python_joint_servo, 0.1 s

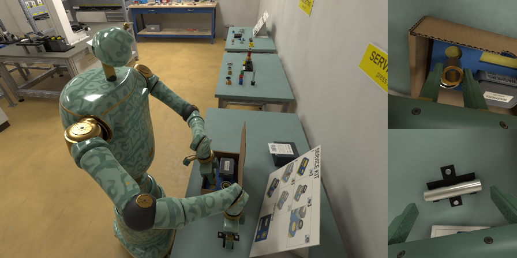R joints 85 41 -101 76 110 -83 62, 545 -284 60, 1 1 -100, 2 100 1, 110. L joints 61 -3 -71 83 80 -123 115, 459 -76 90, 24 0 -97, 1 100 0, 29. Torso joints 358. Base. Camera 503 -679 853, -15 77 -62, 99 17 -4
right.servo_j([1.488, 0.709, -1.755, 1.320, 1.924, -1.457, 1.074])
right.gripper.move(0.110)
left.servo_j([1.061, -0.060, -1.243, 1.444, 1.400, -2.139, 2.006])
left.gripper.move(0.029)
torso.move(0.358)
base.move(0.000, 0.000, 0.000)

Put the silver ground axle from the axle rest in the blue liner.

right.servo_j([1.447, 0.687, -1.751, 1.277, 1.895, -1.419, 1.044])
left.servo_j([1.034, -0.053, -1.255, 1.432, 1.343, -2.079, 1.959])
left.gripper.move(0.000)
